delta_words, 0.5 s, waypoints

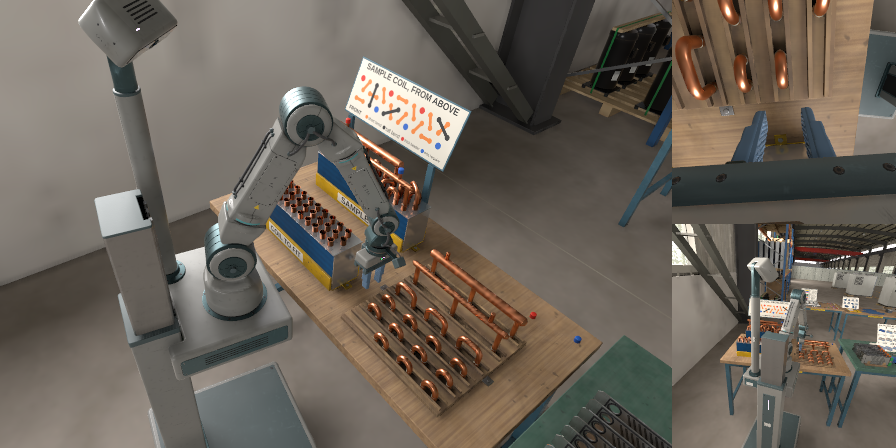R 159 978 937, -1 100 0, -79 -1 -62, 34. Base. Camera 1097, 4 64 77, 100 -6 0

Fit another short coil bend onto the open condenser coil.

R right 18 down 74 near 22 cw 1 tipright 1 B500500500
